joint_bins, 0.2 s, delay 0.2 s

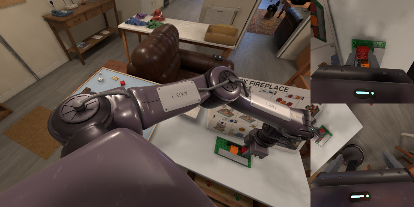R joints -23 141 32 102 -76 43 138, 471 -304 352, 3 -1 -100, -9 -100 1, 110. L joints 87 -8 -118 45 -67 16 86, 570 -19 24, 0 0 -100, -88 -48 0, 30. Torso joints 770. Base. Head 54 50. Camera 100 60 637, 37 52 -77, 81 -59 0

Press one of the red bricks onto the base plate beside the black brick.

128 128 128 128 128 128 128 255 128 129 128 129 128 127 128 105 128 128 128 128 128 128
